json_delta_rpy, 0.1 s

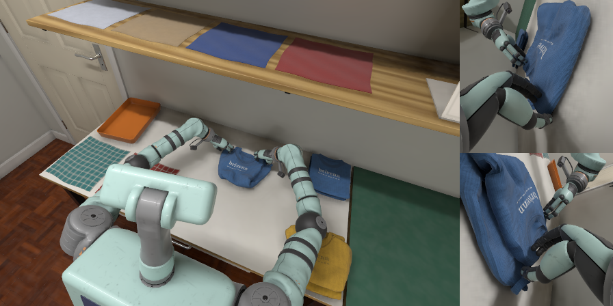R 719 -81 835, 37 5 -93, 7 99 8, 32, tips 13 17 104, 17 62 105, 4 62 105. L 718 109 823, 37 -11 -92, -6 99 -15, 33, tips 13 -17 105, 18 -62 105, 4 -62 105. Base. Camera 4 -168 1641, 64 22 -74, 38 -92 5

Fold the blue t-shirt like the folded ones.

{"right": {"position": {"x": 0.0, "y": -0.4, "z": -3.1}, "grip": 0.40}, "left": {"position": {"x": 0.0, "y": 0.1, "z": -3.1}}}
